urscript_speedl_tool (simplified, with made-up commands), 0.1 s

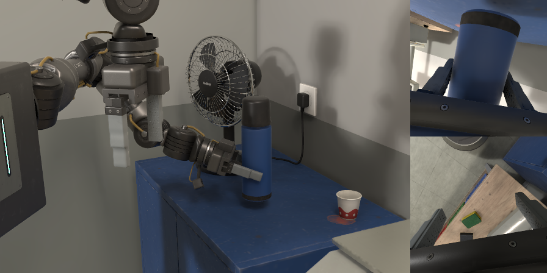R -101 243 781, 0 100 0, 30 0 96, 110. L 117 491 1332, 93 31 -18, 19 0 98, 71. Camera 1487, -1 29 96, 100 3 0

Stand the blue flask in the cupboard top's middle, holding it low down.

right: speedl(in_tool([0.000, 0.000, 0.000, 0.00, 0.00, 0.00]), a=5)
right: rq_move(0)
left: speedl(in_tool([0.010, 0.219, -0.016, -0.50, 0.03, -0.14]), a=5)
left: rq_move(114)
